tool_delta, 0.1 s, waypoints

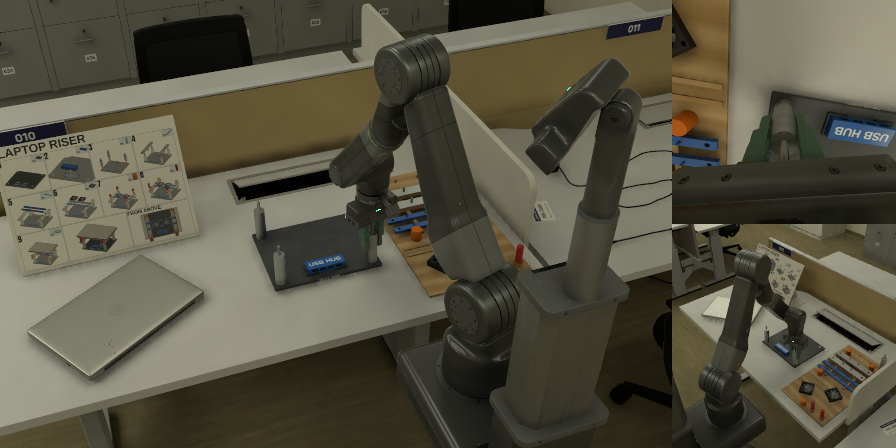R 59 1147 1429, 0 100 0, -83 0 -56, 25. Base. Camera 1213, -1 61 79, 100 2 0

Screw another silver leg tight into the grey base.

R501500501500500580492 B500500500
